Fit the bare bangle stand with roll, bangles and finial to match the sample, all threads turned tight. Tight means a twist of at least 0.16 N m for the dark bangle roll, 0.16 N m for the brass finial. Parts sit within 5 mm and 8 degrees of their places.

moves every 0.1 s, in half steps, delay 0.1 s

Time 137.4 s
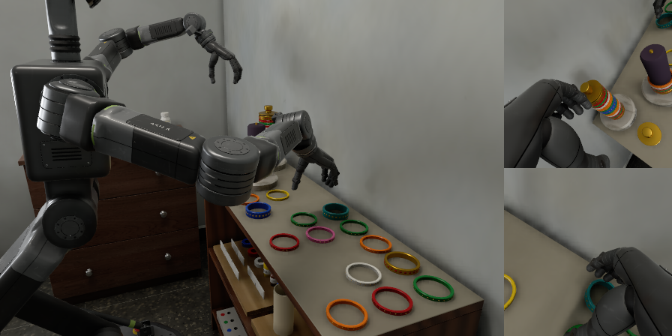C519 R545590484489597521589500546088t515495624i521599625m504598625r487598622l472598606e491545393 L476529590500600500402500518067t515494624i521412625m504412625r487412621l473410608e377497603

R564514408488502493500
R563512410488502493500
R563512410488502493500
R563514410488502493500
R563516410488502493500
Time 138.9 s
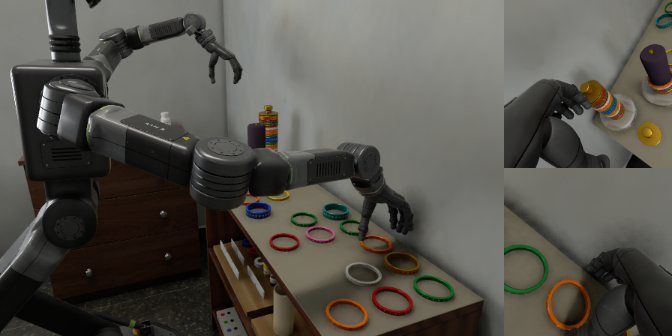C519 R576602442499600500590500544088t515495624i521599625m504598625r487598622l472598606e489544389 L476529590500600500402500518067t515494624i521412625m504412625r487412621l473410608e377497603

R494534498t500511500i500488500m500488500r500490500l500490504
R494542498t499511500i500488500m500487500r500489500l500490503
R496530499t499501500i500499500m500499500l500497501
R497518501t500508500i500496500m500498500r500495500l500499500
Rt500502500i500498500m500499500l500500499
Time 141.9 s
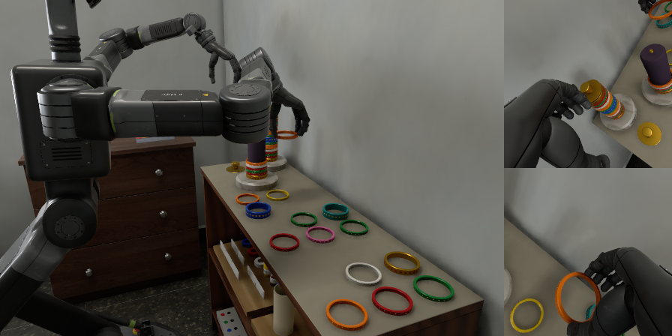C519 R523556516500600500589500546064t515507624i521587625m504585625r487580622l472582609e498525426 L476529591500600500402500518067t515494624i521412625m504412625r487412621l473410608e377497603

R435464591t500514500i500490500m501496500e486480595
R432476592500498500500e480482601
R433486588
R443492575t501517499i499489500m500495499
R458494555t501520498i499487499m500494499
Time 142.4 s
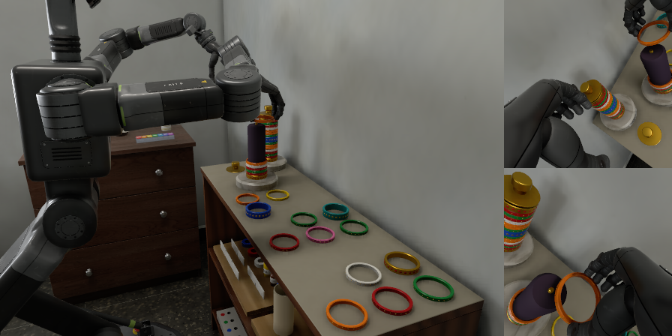C519 R508551539500600500588500547064t514507625i522587625m504585625r487580622l472582609e493521449 L476530591500600499402500518067t515494624i521412625m504412625r487412621l473410608e377497603

R477498528t502521498
hold
Rt501519499
Rt501517499i499488500m500495499
Rt501516499i499489500
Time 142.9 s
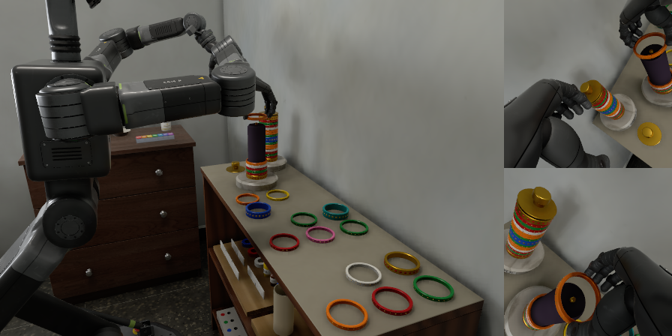C519 R505551542500600500588500547064t515507625i522587625m504585625r487580622l472582609e492520453 L476529590500600500402500518067t515494624i521412625m504412625r487412621l473410608e377497603

R499508497t501515499
R501526498
R501540496
R501542496502500501500
R500536496509500503500
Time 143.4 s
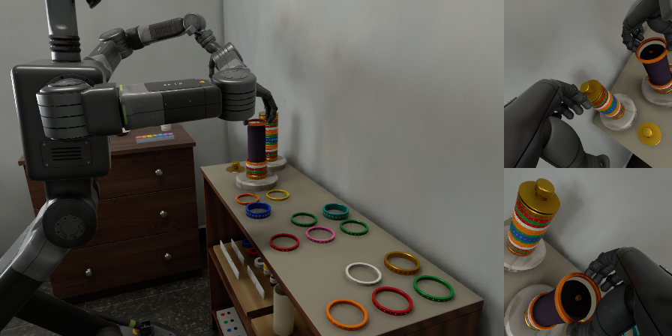C519 R505558542500600501588500547064t515507624i521587625m504585625r487580622l472582609e492524452 L476529591500600500402500518067t515494624i521412625m504412625r487412621l473410608e377497603

R500528494520500509500
R502524490529500515500
R504524489534500519500e512560449
R502528490537500520500
R503530491539500521500
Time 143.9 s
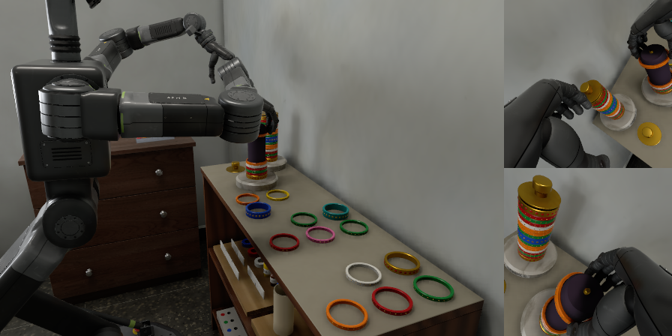C519 R505565542487596524588500547064t515507624i521587625m504584625r487580622l472582609e495536441 L476529590500600500402500518067t515494624i521412625m504412625r487412621l473410608e377497603

R503530491537500520500
R501530492537500520500
R501542492534500519500
R500564494525500513500
R500576496514500507500
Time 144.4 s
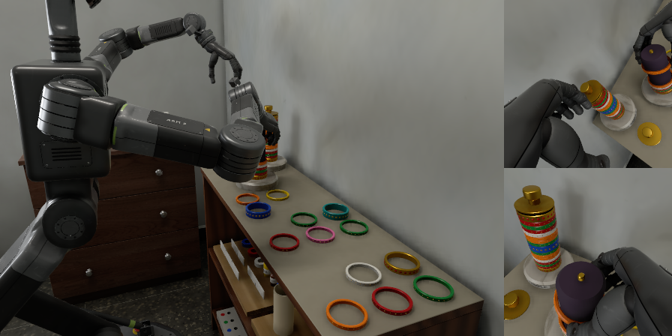C519 R506575542473583550588500547064t515506624i521587625m504584624r487580622l472582609e493552428 L476529590500600500402500518067t515494624i521412625m504412625r487412621l473410608e377497603

R499574497
R498554499504500501500
R498526499
hold
hold
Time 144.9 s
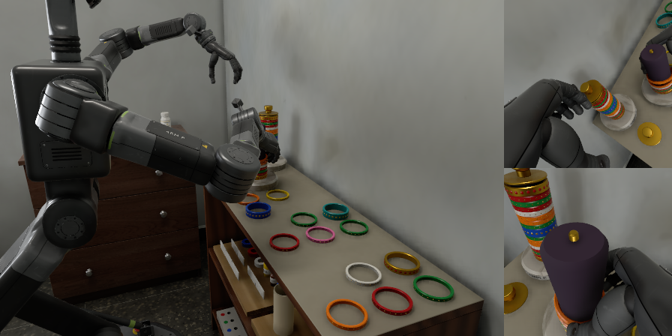C519 R506586542472581552588500547064t515506624i521587625m504584624r487580622l472582609e491559426 L476529590500600500402500518067t515494624i521412625m504412625r487412621l473410608e377497603

Rt500512500i500492500m500497500
Rt500504500i500497500m500499500
Rt500499500i500501500m500501500r500501500l500501500
Rt500499500i500501500m500501500r500502500l500502500
R499498497t500498500i500502500m500502500r500503500l500503500
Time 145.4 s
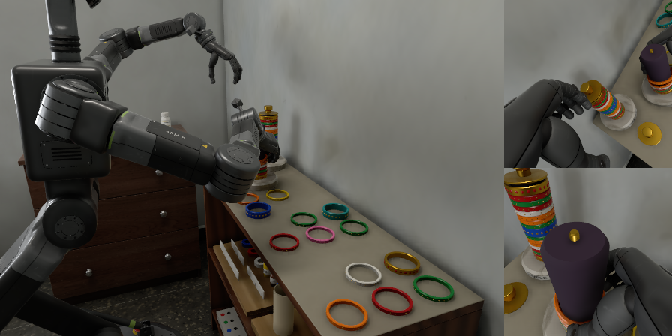C519 R506586542472581552588500547067t514505624i522588625m503586624r487581622l472583609e491559426 L476529591500600500402500518067t515494624i521412625m504412625r487412621l473410608e377497603

Rt500498500i500502500m500502500r500503500l500503500
Rt501495500i500505500m500507500r500507500l500506500
Rt501491500i499510500m500511501r500516500l500514496
Ri499507500
Rt500496500r500509499
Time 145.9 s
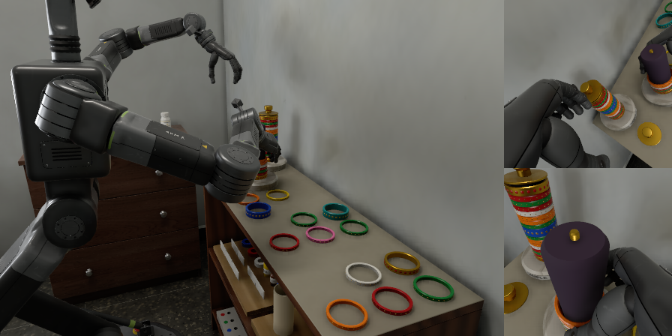C519 R506586542472581552588500547087t515496624i521598625m503597625r487596622l472597606e491559426 L476529590500600500402500518067t515494624i521412625m504412625r487412621l473410608e377497603

R500496494498500499500m501502500
R512488474492500497500
R524478451486500493500
R540472427481500489500
R549474414479500488500
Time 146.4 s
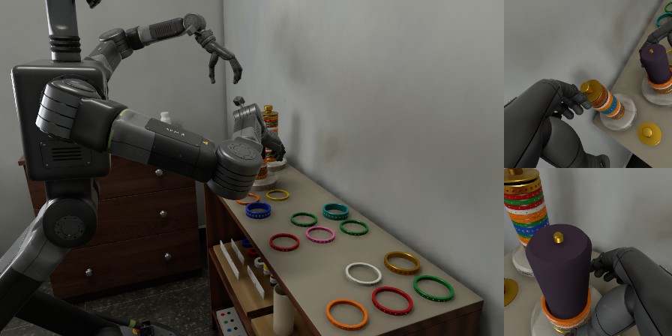C519 R510583534476586546588500547088t515495624i521598625m504598625r487599621l473598606e493554421 L476529591500600499402500518067t515494624i521412625m504412625r487412621l473410608e377497603

R562488408479498488500
R567504410481498489500
R570518415482498491500
R570520415482498491500
R570520413484496492500
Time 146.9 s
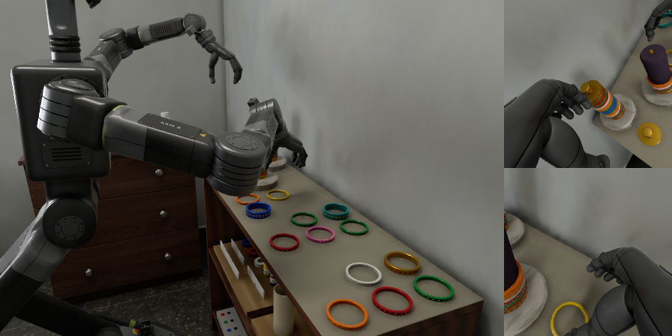C519 R527585511483594530587500548088t515495624i521598625m504598625r487599621l472598606e494547408 L476529590500600500402500518067t515494624i521412625m504412625r487412621l473410608e377497603

R570518413484496490500
R572520414484498490500
R572520416484498490500
R570520415484498490500
R570520415484498490500
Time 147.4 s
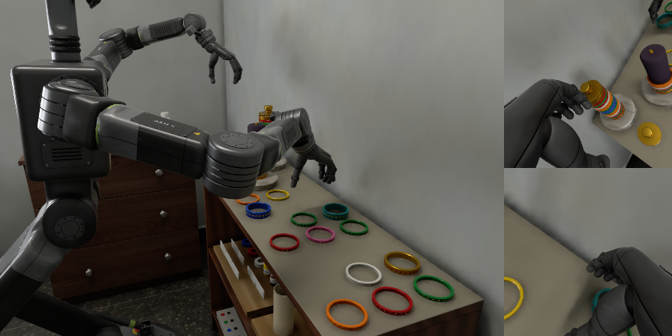C519 R545591490491598517586500551088t515495624i521598625m504598625r487599621l472598606e493544398 L476529590500600500402500518067t515494624i521412625m504412625r487412621l473410608e377497603

R570522413484498490500
R570522415484498490500
R569526417486498491500
R566532420486498493500
R552532434489498494500
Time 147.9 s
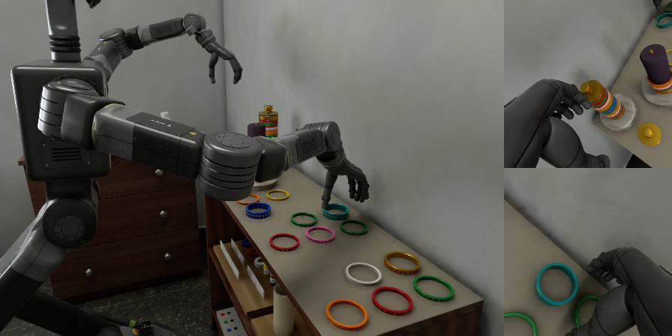C519 R563598469497600504585500553088t515495624i521598625m504598625r487599621l472598606e492544395 L476529590500600500402500518067t515494624i521412625m504412625r487412621l473410608e377497603

R537524452491498495500
R520514473
hold
hold
hold
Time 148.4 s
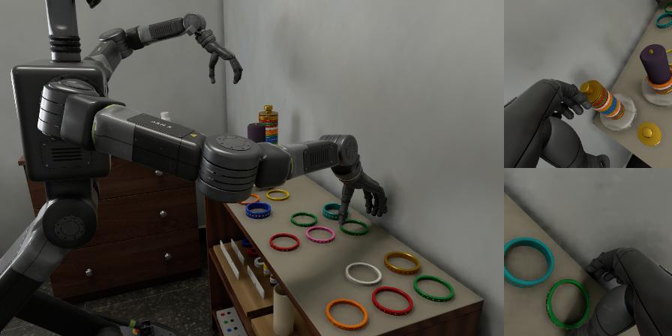C519 R568601462500600500585500553088t515495624i521598625m504598625r487599621l472598606e492544395 L476529590500600500402500518067t515494624i521412625m504412625r487412621l473410608e377497603

hold
hold
R497496501
hold
hold
hold
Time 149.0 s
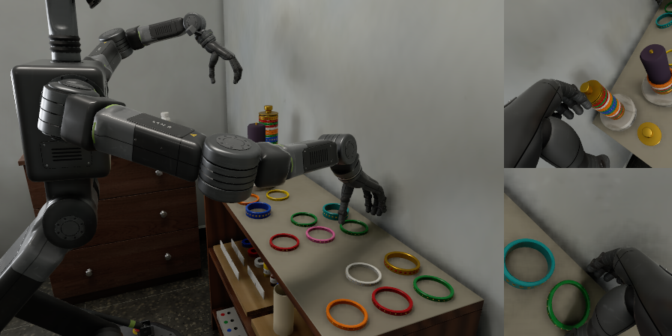C519 R568601463500600500585500553088t515495624i521598625m504598625r487599621l472598606e492544395 L476529590500600500402500518067t515494624i521412625m504412625r487412621l473410608e377497603

R499518497t500503500i500498500m500497500r500497500l500497501
R498538495t500508500i500492500m500491500r500491500l500492503
R496544494t500512500i500488500m500488500r500487500l500490503
R497532497t500511500i500489500m500490500r500489500l499495501
R498518499t500504500i500499500m500499500r500495500l499500499
Rt500511500i500496500m500498500r500497500l499502499
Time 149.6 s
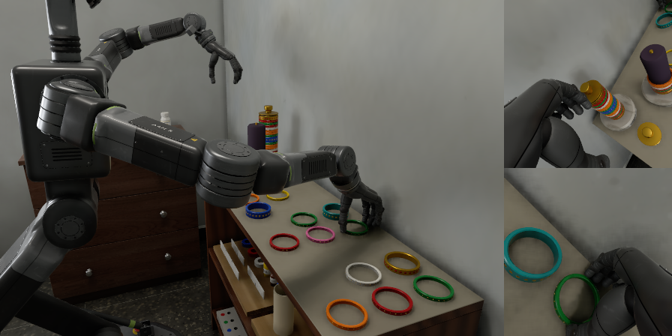C519 R568609462500600500585500553066t515505624i521587625m504586625r487585621l473583611e491548396 L476529590500600500402500518067t515494624i521412625m504412625r487412621l473410608e377497603

Rt501519499i500491500m500497500l499502498
Rt501520499i500489500m500496500
Rt501521498i500487499m500493499r500498500l500500498
R499498497r500497500l500499500
R496474499i499487499
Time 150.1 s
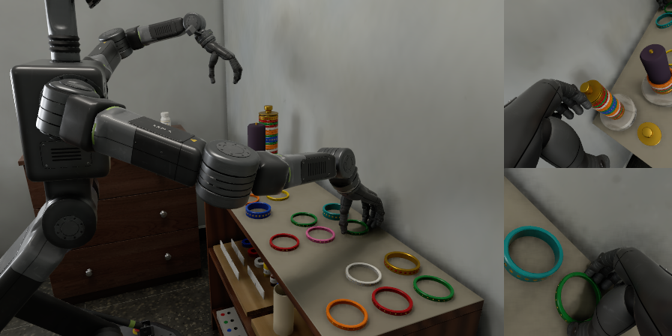C519 R568609462500600500585500553064t515508624i521587625m504586625r487583621l473584609e491548396 L476529590500600500402500518067t515494624i521412625m504412625r487412621l473410608e377497603

R492444504t502519499i499487500l500499500
R478416524t502518499m500494500
R462414546500502500500t502517499i500488500
R445420569t501517499
R438432577500502500500
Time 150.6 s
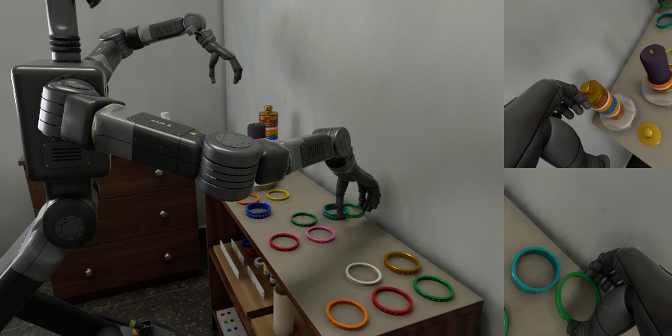C519 R563594468500600500585500552064t516507625i521588625m504586625r487581621l473583609e492541395 L476529590500600500402500518067t515494624i521412625m504412625r487412621l473410608e377497603

R433436584500502500500
R434436582
R431434583500502500500
R432436581e515480552
R431436583500502500500e514482561
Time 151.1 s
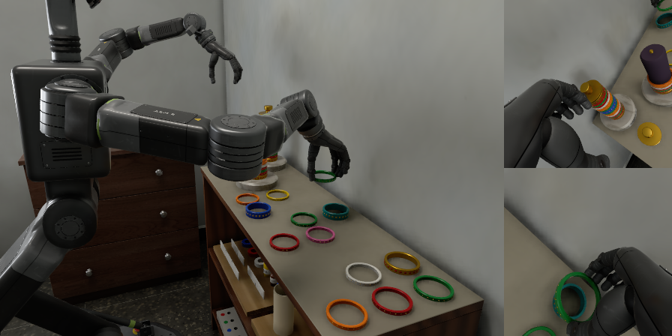C519 R547578489500600500586499551064t515507625i521588625m504585625r487581621l473583609e496536404 L476529590500600500402500518067t515494624i521412625m504412625r487412621l473410608e377497603

R434436582
R434438582499502502500
R434436582
R432436581502502501500t500516499i499489500
R432438580502502501500
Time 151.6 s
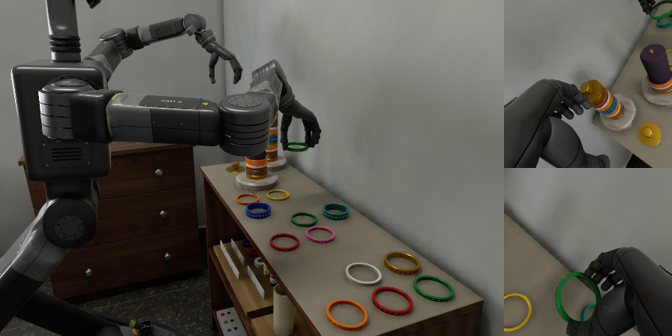C519 R530563510500600500587500549064t515507625i521588625m504585625r487581621l473583609e498528422 L476529591500600500402500518067t515494624i521412625m504412625r487412621l473410608e377497603

R431442583500502500500
R430452587500502500500t501517499
R426468590500502500500
R427482588500502500500
R438490575
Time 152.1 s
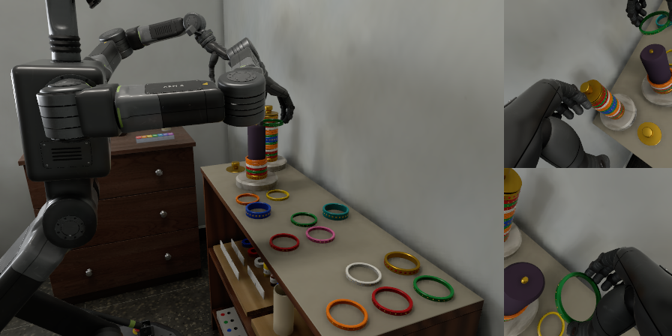C519 R513552532500600500588500548064t515508625i521588625m504586625r487581621l473583609e495520445 L476529591500600500402500518067t515494624i521412625m504412625r487412621l473410608e377497603

R454496556
R473496528
R488498508
hold
hold
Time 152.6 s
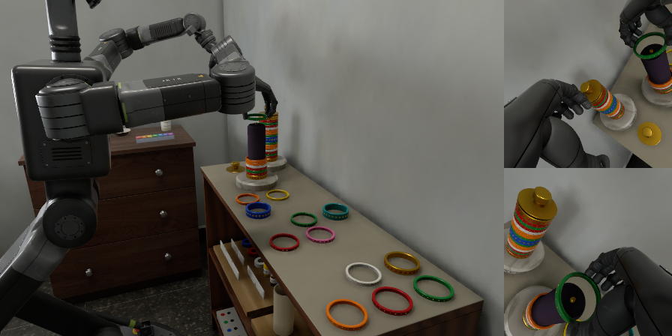C519 R505551542500600500588500547064t515508625i521588625m504586625r487581621l473583609e492519452 L476529590500600500402500518067t515494624i521412625m504412625r487412621l473410608e377497603

hold
hold
hold
R500498496e499508502
hold
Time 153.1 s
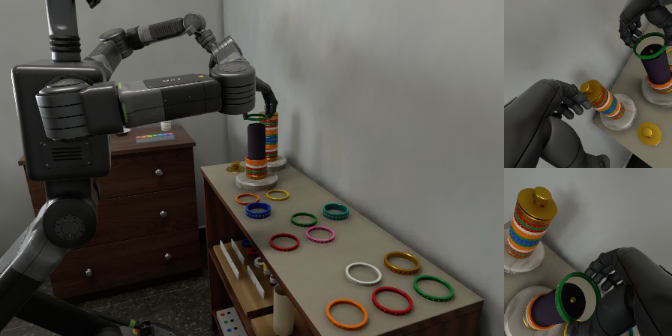C519 R505552542500600500588500548064t515508625i521588625m504586625r487581621l473583609e492520452 L476529591500600500402500518067t515494624i521412625m504412625r487412621l473410608e377497603

hold
R499496497500502500500
hold
hold
R497516497
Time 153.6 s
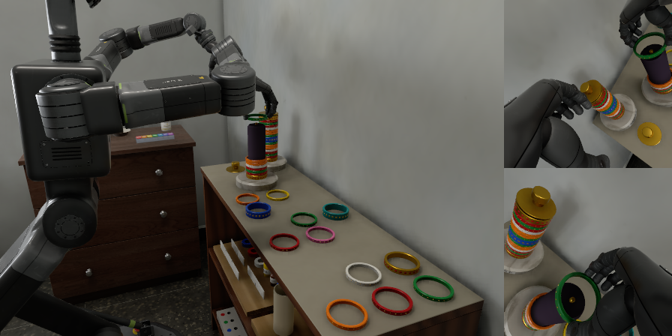C519 R505552542500600500588500547064t515508625i521588625m504586625r487581621l473583609e492520453 L476529590500600500402500518067t515494624i521412625m504412625r487412621l473410608e377497603

R497534497
R499544497502500501500
R501538498506500502500
R500530496514500507500
R501526492523500513500
